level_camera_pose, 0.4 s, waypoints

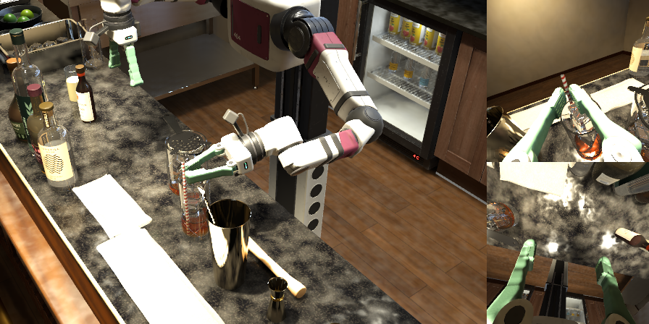R -281 666 1261, 0 100 0, -59 0 81, 100. L -106 726 944, -90 18 -39, -40 -1 92, 8. Camera 904, 0 59 80, 100 0 0
R430666565500600500441500581100 L473682486410518461460499592008

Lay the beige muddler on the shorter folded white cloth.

L474682486410518461460499592021
